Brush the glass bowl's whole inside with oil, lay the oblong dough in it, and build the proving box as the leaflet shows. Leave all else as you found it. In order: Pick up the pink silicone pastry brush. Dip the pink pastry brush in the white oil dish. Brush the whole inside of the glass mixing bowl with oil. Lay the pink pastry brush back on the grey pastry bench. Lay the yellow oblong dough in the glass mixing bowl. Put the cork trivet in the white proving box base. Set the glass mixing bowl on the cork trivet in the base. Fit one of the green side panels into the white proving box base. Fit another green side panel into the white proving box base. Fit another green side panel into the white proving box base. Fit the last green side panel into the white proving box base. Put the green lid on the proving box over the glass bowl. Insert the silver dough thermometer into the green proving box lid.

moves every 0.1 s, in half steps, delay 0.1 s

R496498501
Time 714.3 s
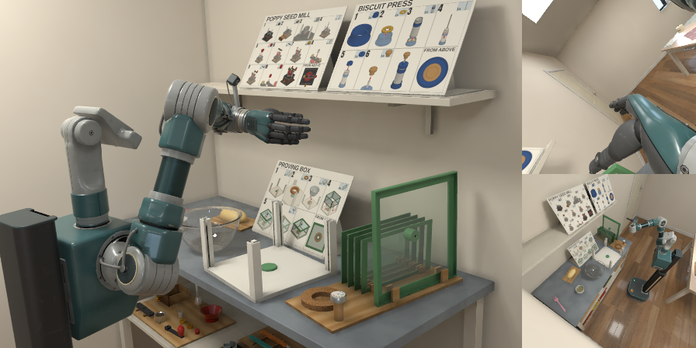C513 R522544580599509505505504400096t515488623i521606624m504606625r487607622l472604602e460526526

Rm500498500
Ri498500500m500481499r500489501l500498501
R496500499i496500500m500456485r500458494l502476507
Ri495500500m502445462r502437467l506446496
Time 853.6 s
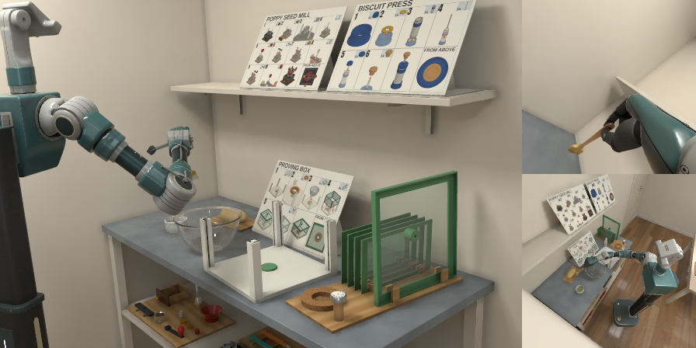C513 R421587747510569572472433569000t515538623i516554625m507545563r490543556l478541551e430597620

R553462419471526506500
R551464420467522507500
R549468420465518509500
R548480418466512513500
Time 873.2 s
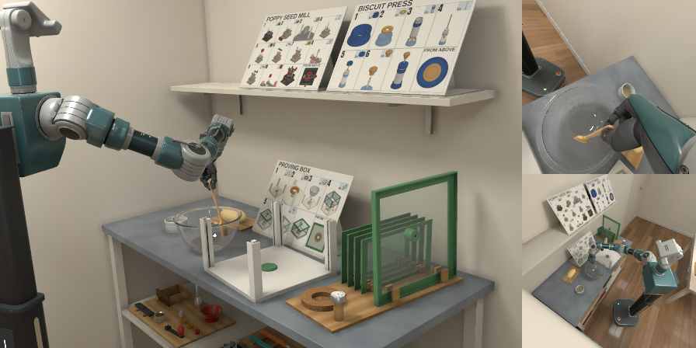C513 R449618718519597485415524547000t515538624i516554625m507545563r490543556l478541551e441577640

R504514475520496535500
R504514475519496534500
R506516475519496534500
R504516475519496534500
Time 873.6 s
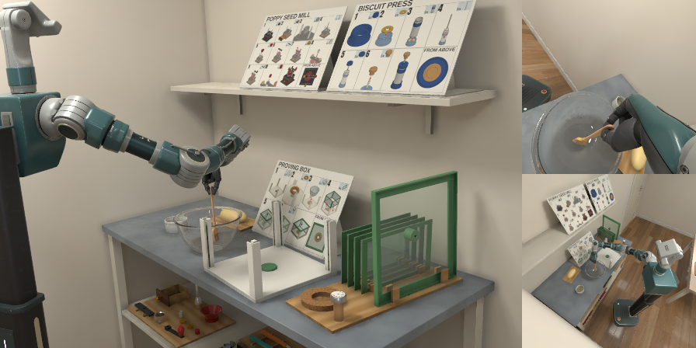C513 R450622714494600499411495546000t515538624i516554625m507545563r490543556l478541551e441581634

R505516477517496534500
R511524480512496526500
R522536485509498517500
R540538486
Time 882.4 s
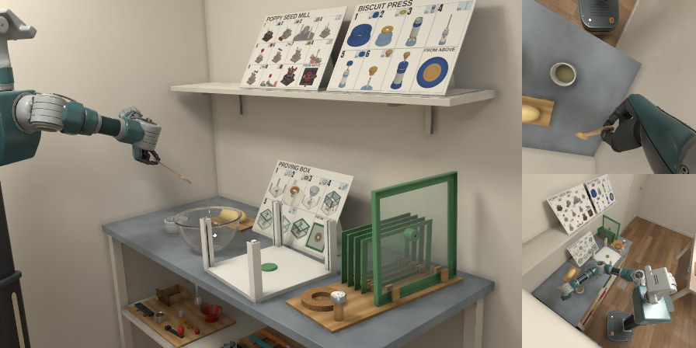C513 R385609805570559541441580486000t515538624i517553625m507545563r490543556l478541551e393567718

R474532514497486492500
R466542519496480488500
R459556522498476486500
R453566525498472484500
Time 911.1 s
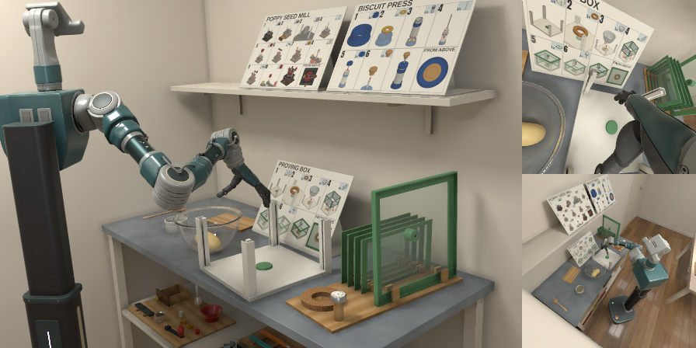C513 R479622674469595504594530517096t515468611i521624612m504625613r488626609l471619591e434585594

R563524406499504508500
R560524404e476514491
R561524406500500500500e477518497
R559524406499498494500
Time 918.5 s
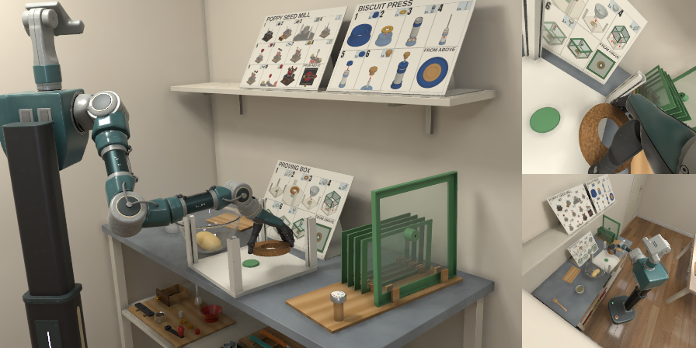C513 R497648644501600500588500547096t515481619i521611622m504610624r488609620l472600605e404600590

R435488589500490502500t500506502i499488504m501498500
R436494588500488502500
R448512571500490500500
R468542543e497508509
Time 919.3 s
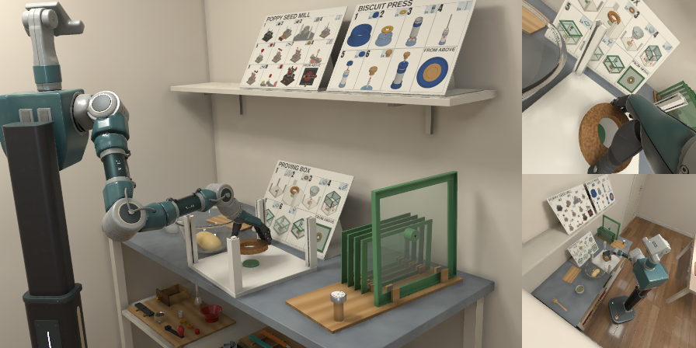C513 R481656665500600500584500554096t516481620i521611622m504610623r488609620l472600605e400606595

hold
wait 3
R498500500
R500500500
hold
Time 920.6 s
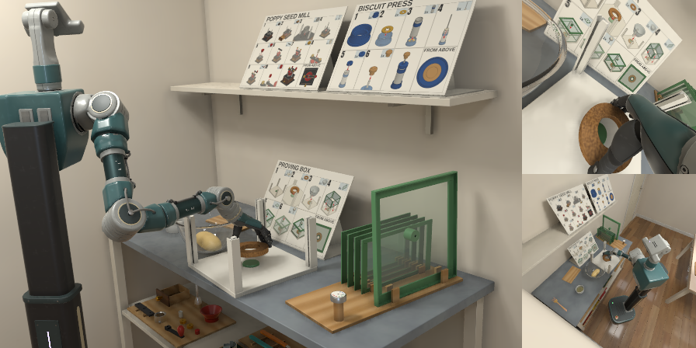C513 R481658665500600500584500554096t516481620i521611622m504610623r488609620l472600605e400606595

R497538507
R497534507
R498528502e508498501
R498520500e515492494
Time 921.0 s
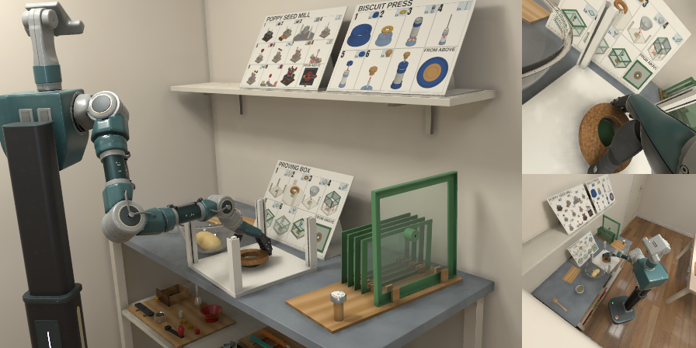C513 R481665666500600500584500554096t516481620i521611622m504610623r488609620l472600605e399608597

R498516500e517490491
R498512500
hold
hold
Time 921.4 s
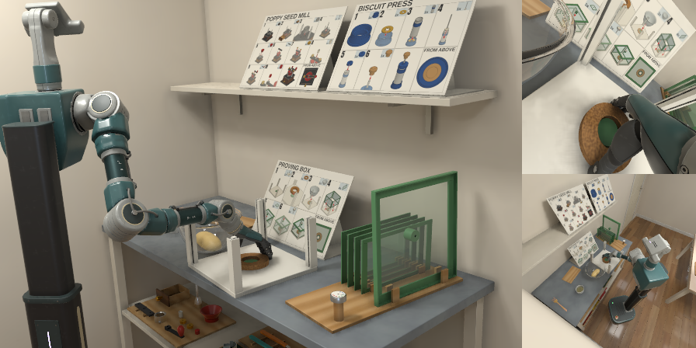C513 R481668666500600500584500554096t516482620i521611622m504610623r488609620l472600605e401606596

Rt498505501i499487504
hold
Rt498503501i500494502m500499500
Rt501500500i500501500m500501500l500501500
Rt501499499i500502499m500501499r500501499
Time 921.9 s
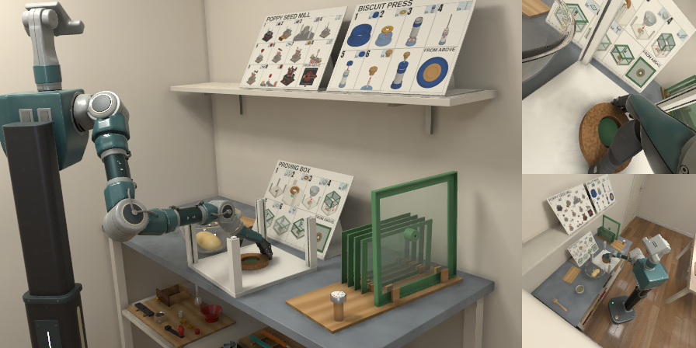C513 R481668666500600500584500554096t515481619i522611622m504611623r488609620l472600605e401606596

Rt501499499m500502499r500502499l500501499
Rt500498499i500502499m500502498r500503498l500502499
R498500502t498497499i500503498m500503498r500504498
Rt501493496i500510492m500508494r500509494l500509494
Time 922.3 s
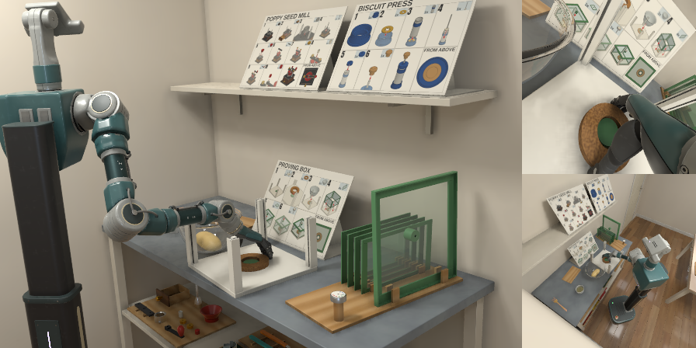C513 R481668666500600500584500554096t516479618i522613621m504613622r488612618l472602603e401606596

Rt499494496i500510493m500508494r500509494l500513490
Rt499496497i499506495r500507495
Rt499499498
Ri500499500
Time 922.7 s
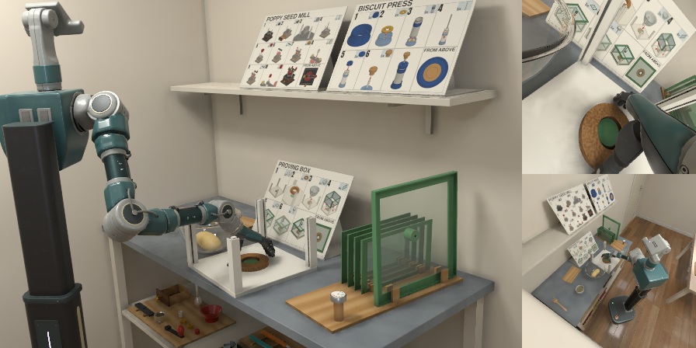C513 R481668666500600500584500554096t515472614i521622614m504621615r488621612l473612596e401607596

hold
Rl499504497
hold
Rl499504496
R498490500l499503497
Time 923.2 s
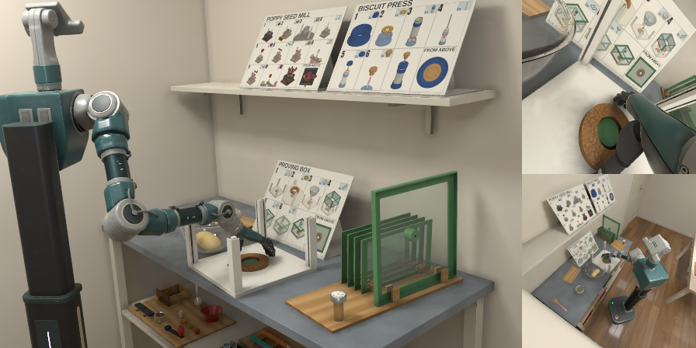C513 R481668666500600500584500554096t513473614i521622614m504622615r488622612l472615594e401607596

R498476500
R498454502
R495432507500498502500
R489418522503498510500t502504503i500494504m500495504r500495504l500494505
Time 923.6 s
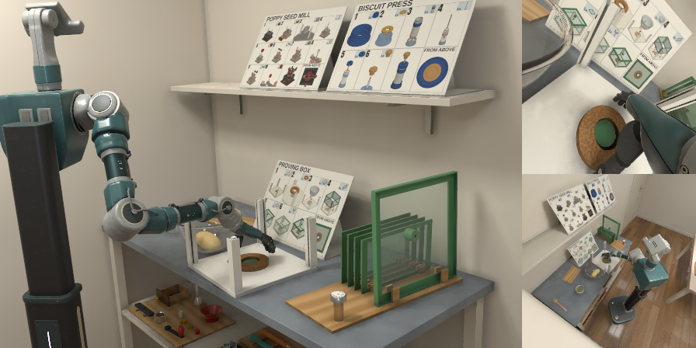C513 R481664666500600500584500554096t513473614i521622614m504622615r488622612l472616593e401606595

R481416545509500517500t502511507i500489508m500490508r500490507l500489508
R474422567512500525500t501511507i500488508m500489508r500489508l500489508
R468428580513500530500i500488507m500487506r500488506l500491506
R464432586513500530500t500504502i500486504m500486503r500487503l500491505
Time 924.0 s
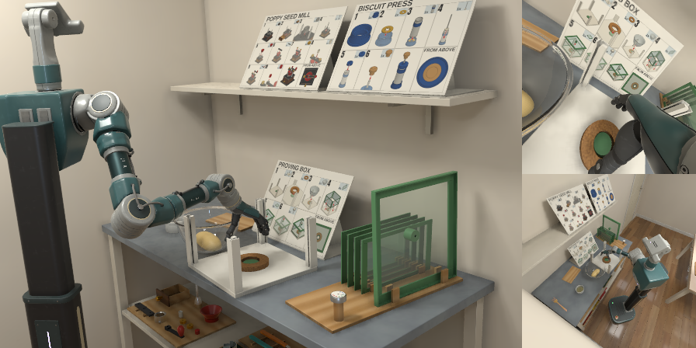C513 R477647674490599505584506555096t515482620i521612621m504613622r488613618l472604602e408603595

R464434586512500526500t500506502i500488502m500488501r500488501l500491504
R467434588505496519500t500510503i500492501m500489500r500489500l501492504
R467436590498494512500t500510502i500491500m500488500r499488500l500492503
R470440598490492503500i500487500m500488500r499487500l500491502
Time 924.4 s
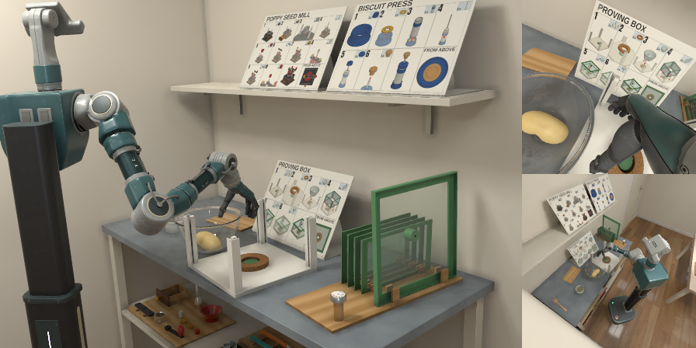C513 R470633692471595512581517556092t515490623i521597625m504597625r488598621l472594608e420605605

R475448603486488498500t500507500i500488500m500488500r500487500l500495500
R484462610484486500500t500510500i500494500m500495500r500494500l500500499
R495482612483486509500t500512500i500494500m499495500r500495500
R505502613485488519500t500512500l499503498
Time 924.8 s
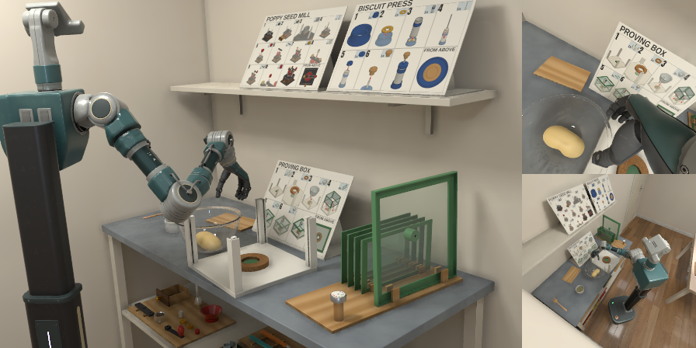C513 R465623713470595501576524560067t515501624i521584625m505583625r487582621l473582611e437601623

R513520611487488524500t500502500i500498500m500498500l499500498
R509538588491492522500t500505500i500495500m500497500l499499498
R499558547496494515500i500499500m500499500l499503498
R490564514i500499500l500501499
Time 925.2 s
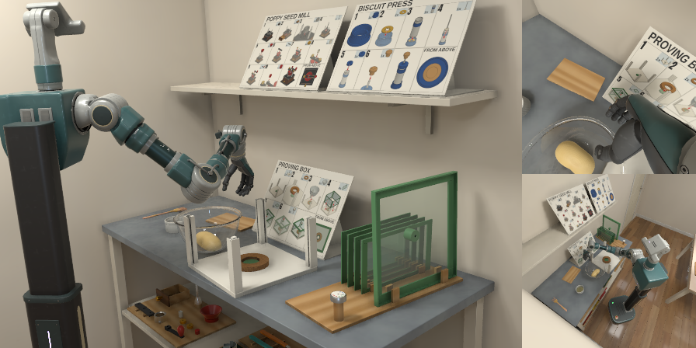C513 R467626734456589488567541562055t515510624i521579625m504580625r487580621l473581610e447596648

R487552496t500502500i500502500
R491532493l500498500
R495514497
hold
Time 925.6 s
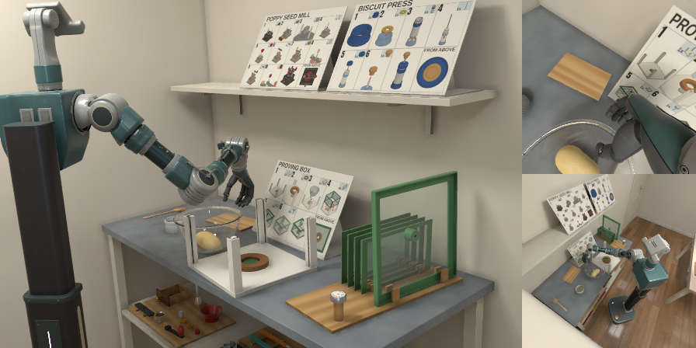C513 R466637735454588488565543563050t515514624i521579625m504579625r487580621l473582609e444599649

hold
hold
hold
hold
R495498495
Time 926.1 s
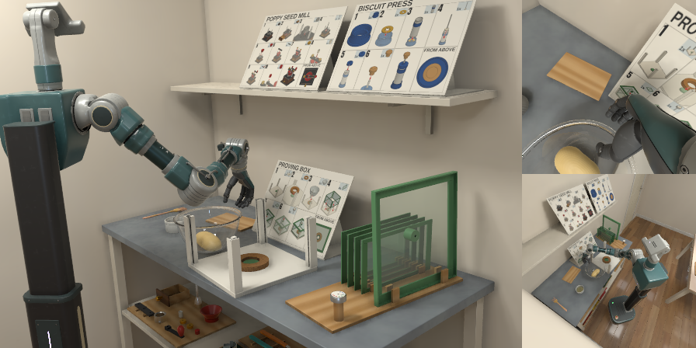C513 R466637736454588488565542563050t515514624i521579625m504579625r487580621l472582609e444599649

hold
hold
hold
R498504488
R499512478
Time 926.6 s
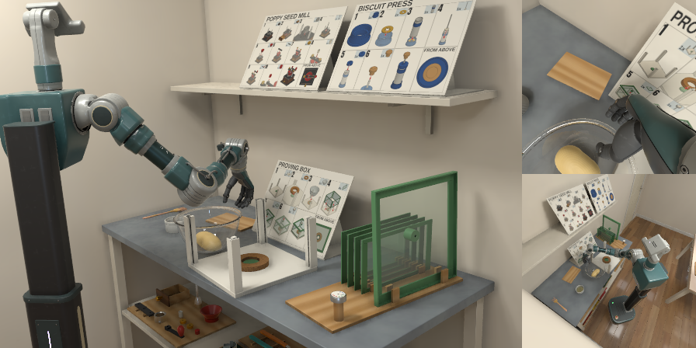C513 R466637735454588488565542563050t515514624i521579625m504579625r487580621l472582609e444599648

R496530474
R491544481
R488550488
R489544492
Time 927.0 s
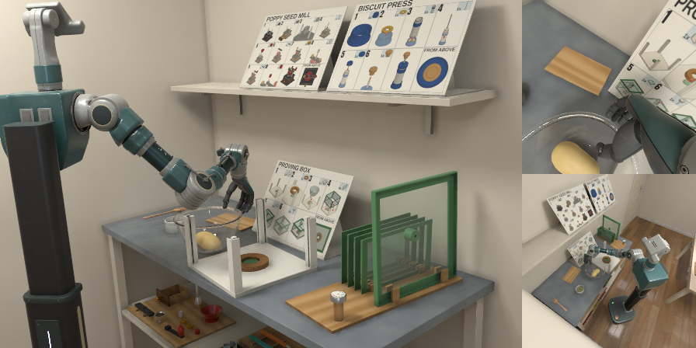C513 R465643731454588488565543563050t515514624i521579625m504579625r487580621l472582609e442601644

R491540493
R493540491
R491540491
R489538494
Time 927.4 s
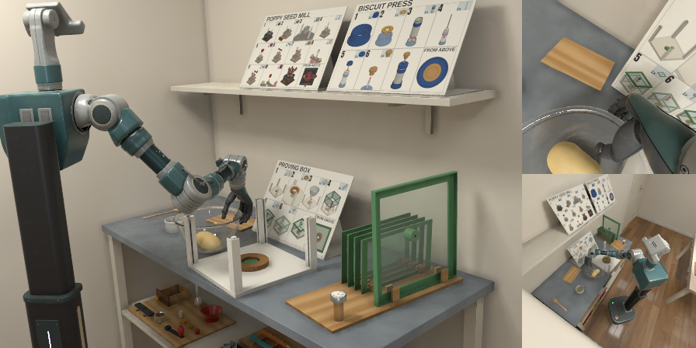C513 R464652730454588488565543563050t515514624i521579625m504579625r487580621l472582609e439603643

R491532495
R493526495
R495516495
hold
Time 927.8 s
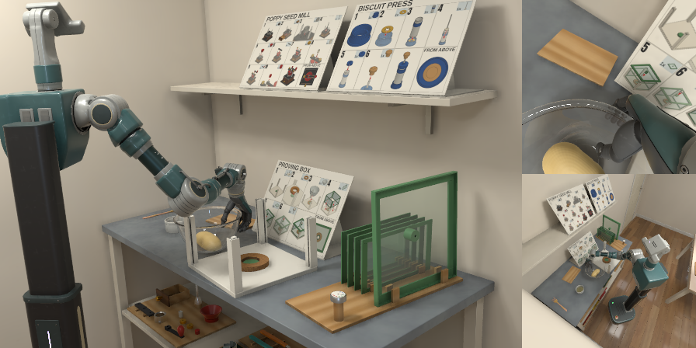C513 R462660729454588488565543563050t515514624i521579625m504579625r487580621l472582609e437605642

hold
hold
Rt500505500i500495500m500495500r500495500l500494500
hold
Rt500505500i500495500m500495500r500495500l500494500
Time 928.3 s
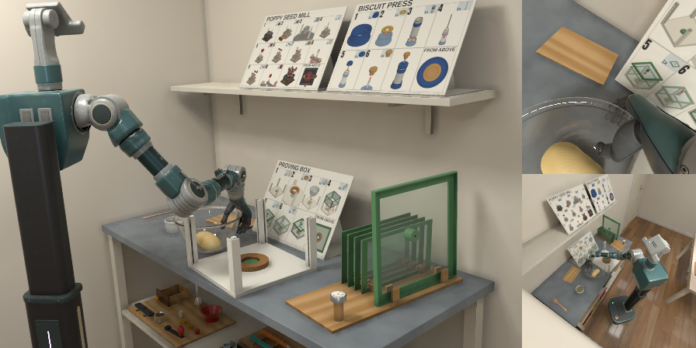C513 R462661729454588488565543563045t515516624i521577625m504577625r487577621l472578609e437605642

Rt500504500i500495500m500495500r500496500l500494500
Rt500504500i500495500m500495500r500495500l500494500
Rt500504500i500495500m500495500r500496500l500495500
Rt500504500i500495500m500495500r500496500l500495500
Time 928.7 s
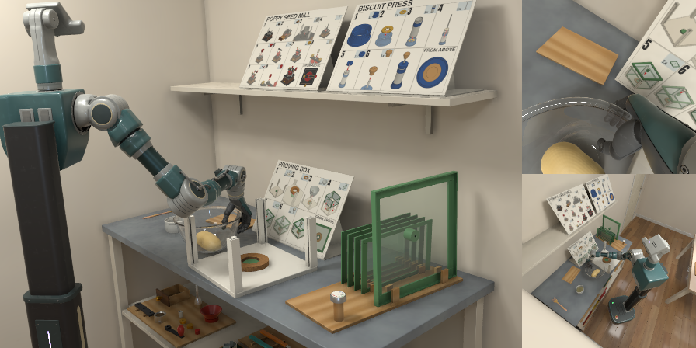C513 R462661729454588488565542563034t515522624i521570625m504570625r487571621l472571609e437605642

Rt500505500i500495500m500495500r500496500l500495500
Rt500505500i500495500m500495500r500496500l500495500
Rt500505500i500495500m500495500r500496500l501495500
Rt500505500i500495500m500495500r500496500l501495500
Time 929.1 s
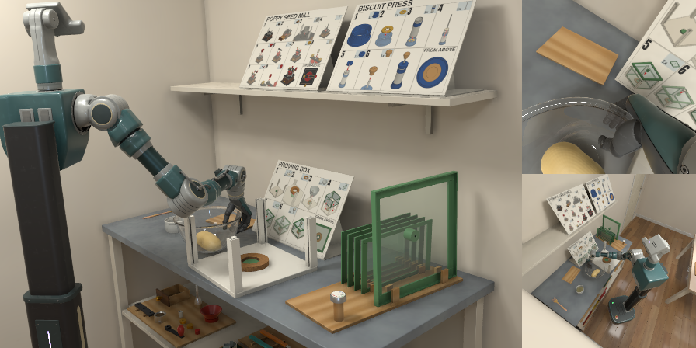C513 R462661729454588488565542563022t515527625i521564625m504564625r487566621l472565609e437605642

Rt500505500i500495500m500495500r500496500l500495500
Rt500505500i500500499m500495500r500496500l500495500
Rt500505500i500501500m500500499r500496500l500495500
Rt500505500i500501500m500501500r500496500l500495500
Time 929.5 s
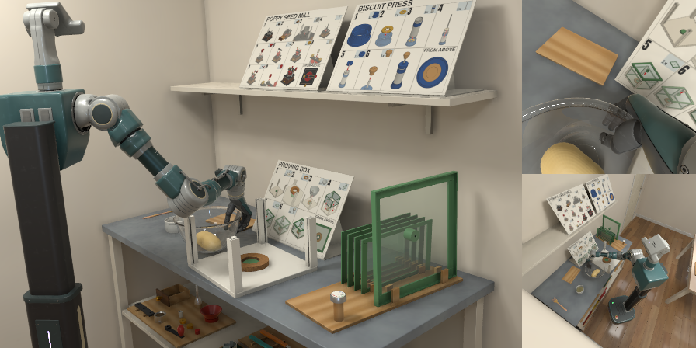C513 R463661729454588488565542563013t515533625i521562625m504560626r487561621l472558609e437605642

Rt500505500r500496500l500495500
Rt499505500r500496500
Rt499505500r500496500
Rt500503499i500498499m500498499r500498500l500502500
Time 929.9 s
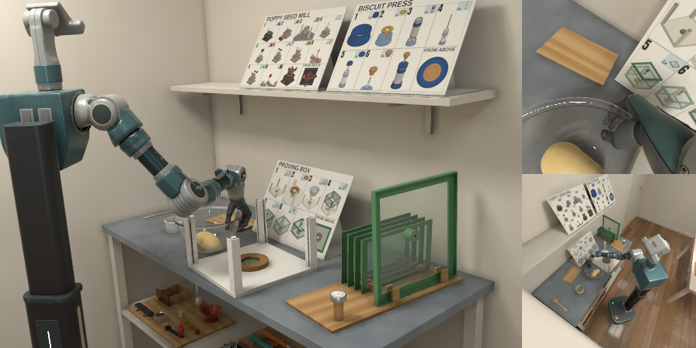C513 R462660729454588488565542563008t515539625i521563626m504561626r487557622l472553609e437605642

Rt501508496i499494498m500496498l500505500
Rt502519491i499488496m501493497r501497499
Rt504528485i499482494m501490496r501495498
Rt504527485i499482493m501490496
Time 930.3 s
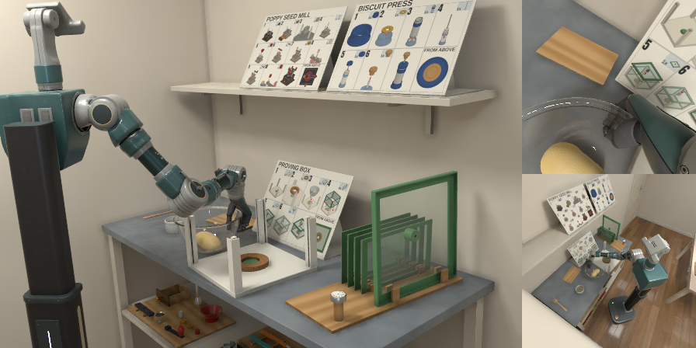C513 R462661729454588488565543563000t516546622i521560625m504559625r488556622l472557609e437605642

Rt504526485
Ri499482493l500499500
hold
hold
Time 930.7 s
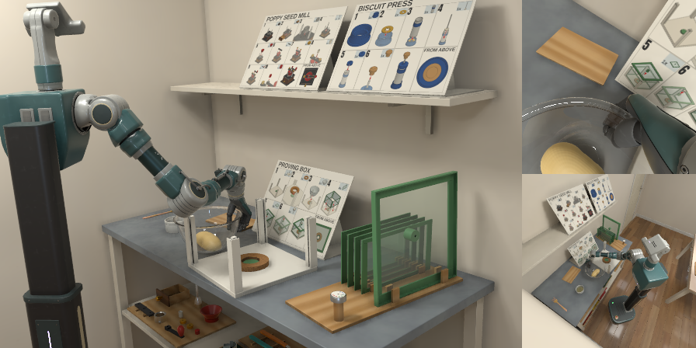C513 R462661729454588488565542563000t516547622i520560625m504559625r488555621l472557609e437605642

R498494498495502505500
R498490498491502509500
R498488500490500512500
R498486500490500512500
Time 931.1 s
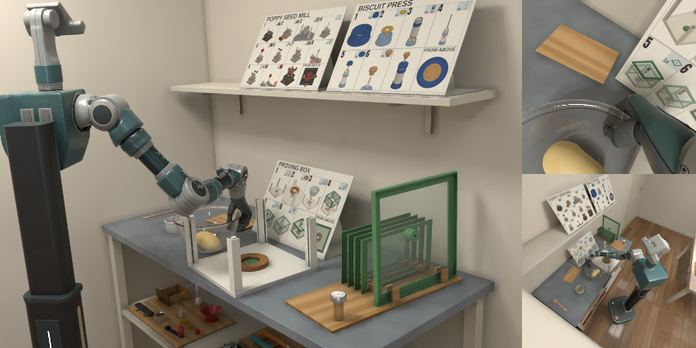C513 R462660729451586485563547561000t515547622i520560625m504559625r488556622l472557609e437605643

R500482500490500512500t504525486i500480492m500489495r501494498
R500476500492500511500
R500468500493500509500t504523487i501478490m500486493r501491496
R500460500t504521488i501476490m501484493
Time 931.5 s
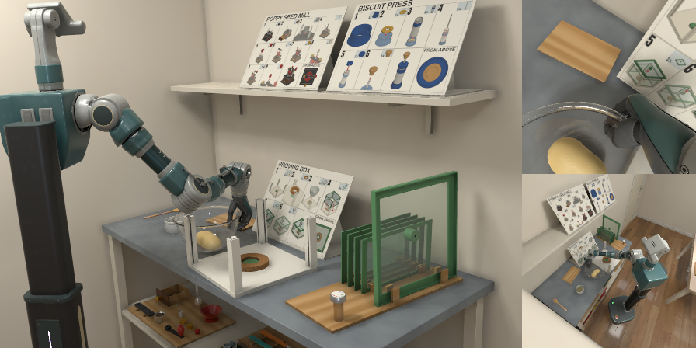C513 R462658729446582481561553559000t515549621i519564626m503563626r487559623l472557609e439604646

R502450500493500507500
R502454498
R500468500
Rt502520489
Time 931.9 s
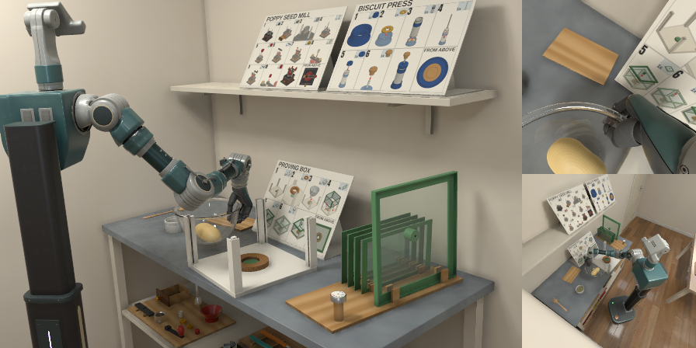C513 R463651729446582480561554559000t516549621i521563626m503562626r487558623l472557609e441602647

R498490498
hold
R499488496495500509500
R500476498
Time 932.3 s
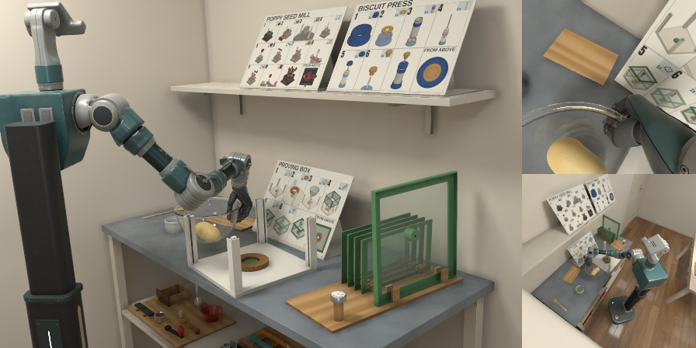C513 R463650729446582480560554559000t516549621i521563626m503563626r487558623l472557609e441602647

R500460498
R499442496
R501430492495502507500t502519490m501484492
R506420485497506509500
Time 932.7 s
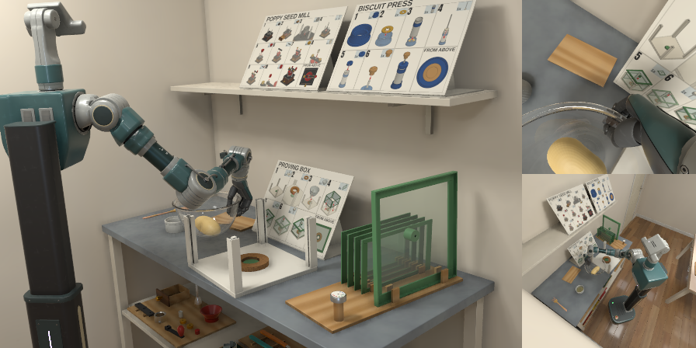C513 R463643729446582481560554559000t516549621i521563626m503563626r487558623l472557609e442600646

R511412478497508509500
R518410471497508509500
R523412464497508509500
R531426453
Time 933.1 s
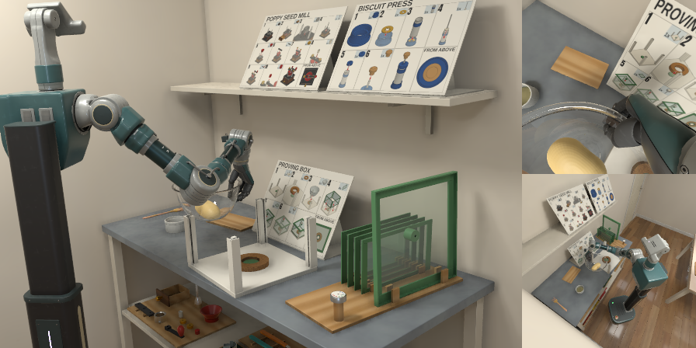C513 R466627725444582486563553556000t516549621i521563626m503562626r487558623l472557609e446597643

R540440441495502507500
R546462432494498503500t502518491e516476461
R550478430492494501500e512478458
R552492427490492503500e508480462
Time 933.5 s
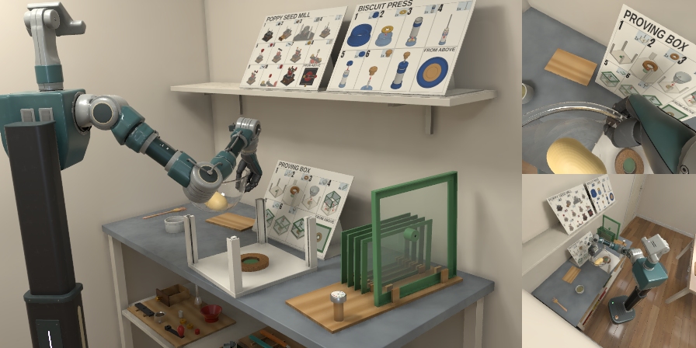C513 R474617713446583487565551556000t516549621i521563626m503562626r487558623l472557609e449593636

R552496427490494503500e507482465
R552498427e503484465
R551500425e503484469
R551502425493500509500e502484475
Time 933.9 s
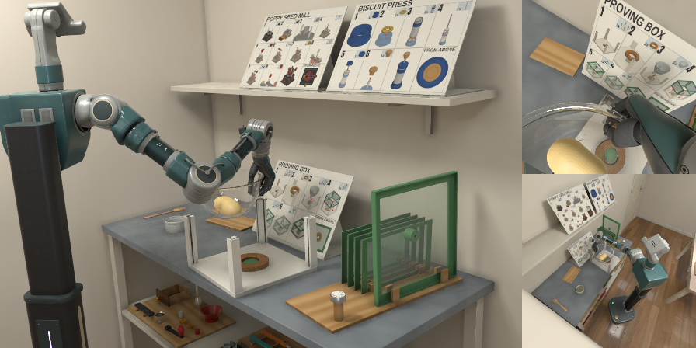C513 R486618698448584484564551557000t516549621i521563626m503562626r487558622l472557609e449591628

R551508425491502509500e503484477
R550512428494504511500t501517492m502483492r502490495e503484479
R546520432494506511500e502484484
R535534448e499490492
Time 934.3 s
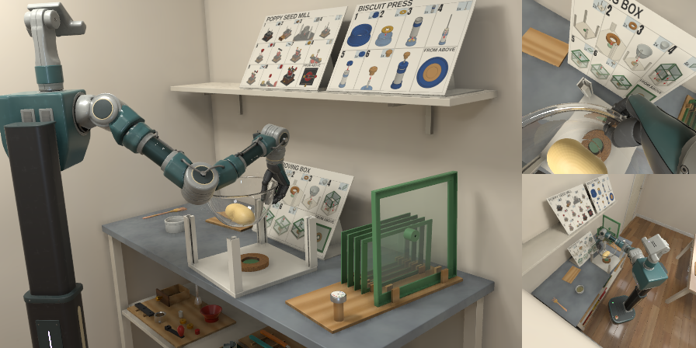C513 R497621683446583485564553556000t516549621i521563626m504562626r487558622l472557609e448590622

R521546466493502509500e498496498
R508554483e497502505
R503554493e495502509
R500554500e494502513
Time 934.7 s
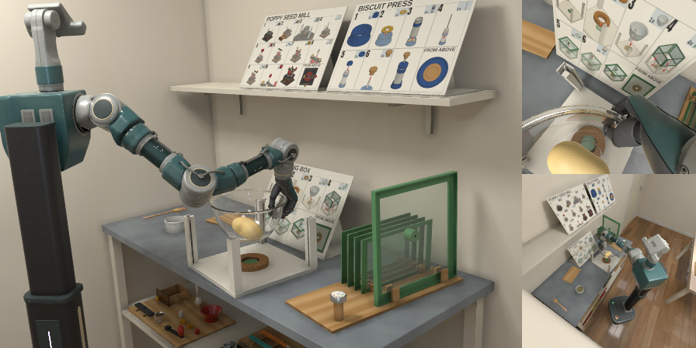C513 R501633676444582486564554554000t516548622i522562626m505562626r488559622l472557609e447591620

R498554500e494502515
R496544501e496502515
R498528500e500498514
R498510500e504492512
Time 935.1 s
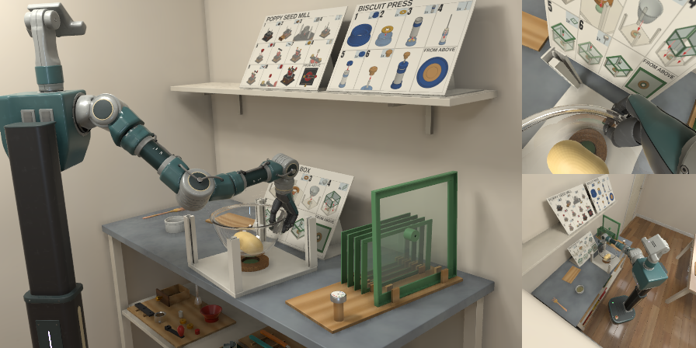C513 R501644676444582485565554554000t516548621i522562626m505562626r488559622l472557609e445594621

Re508488513
hold
hold
hold
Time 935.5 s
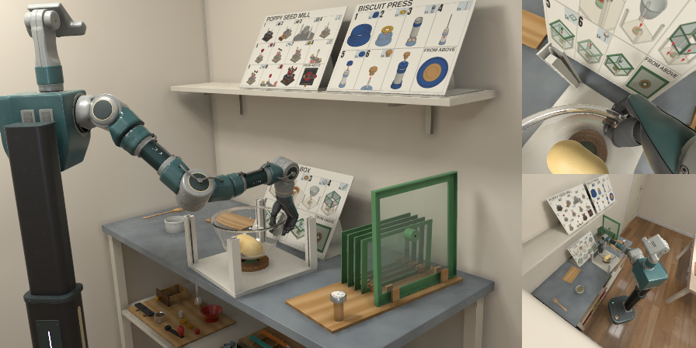C513 R501646676444582485565554554000t516548621i522562626m505562626r488559622l472557609e444595622

hold
Rt502516492m500482491r501490496
hold
hold
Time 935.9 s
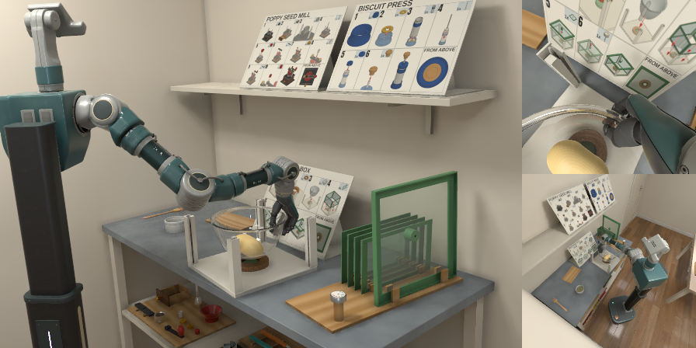C513 R501646676444582485565554554000t516548621i522562626m505562626r487559622l472557609e445594622

hold
R494498501
R494506503497500507500
R494510503497500509500
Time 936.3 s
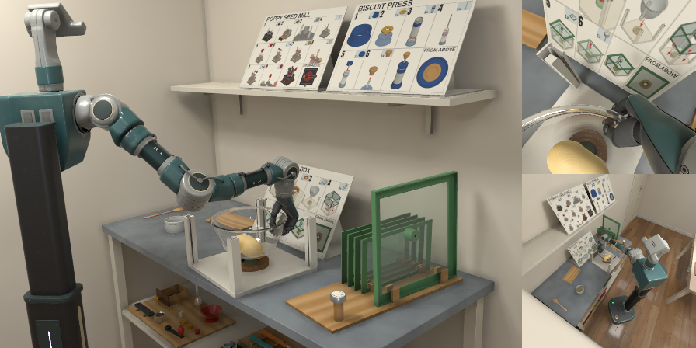C513 R501647677444582485565554554000t516548621i522562626m505562626r487559622l472557609e445595622

R496508503
R496506503
R496504501
R496502499
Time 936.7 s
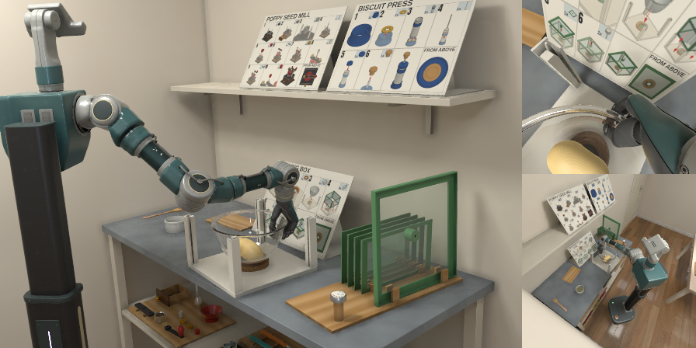C513 R501650677444582486564554555000t516548621i522562626m505562626r487559622l472557609e444596623

R496500499
R498498498
hold
hold
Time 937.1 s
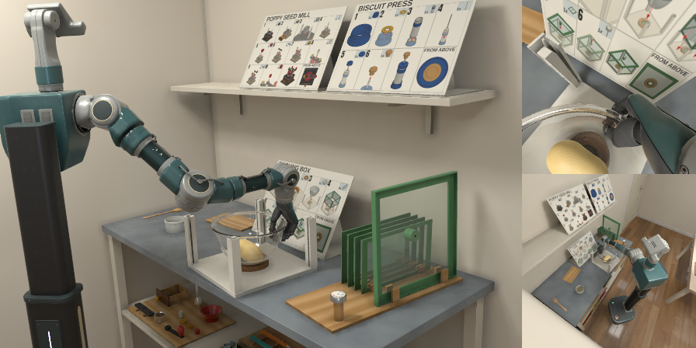C513 R501651677444581485564554554000t516548621i522562626m505562626r487558622l472557609e444596624

R496494499
R494500499502500500500t501513494i499482493m499487494r501493497
Rt500504498i499494498m500495498r500497499
Rt500500499i500501500m501501500r500501500l500501500
